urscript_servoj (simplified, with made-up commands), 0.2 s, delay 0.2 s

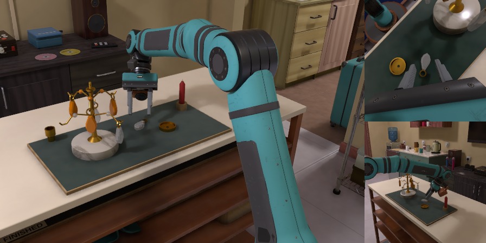R joints 22 25 81 15 105 26, 754 -214 58, -38 43 -82, 75 67 0, 49. Camera -57 567 615, 56 -69 -47, -77 -64 3
servoj([0.3783, 0.4420, 1.4159, 0.2696, 1.8313, 0.4588])
rq_move(142)

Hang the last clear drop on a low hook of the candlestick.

servoj([0.3695, 0.4226, 1.5002, 0.2754, 1.7654, 0.4575])
